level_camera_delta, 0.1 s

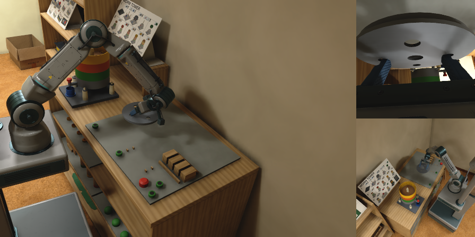R -79 806 1204, -42 71 57, -80 1 -60, 90. Camera 942, 6 57 82, 99 -11 0

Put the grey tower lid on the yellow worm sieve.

R469467535500500500489
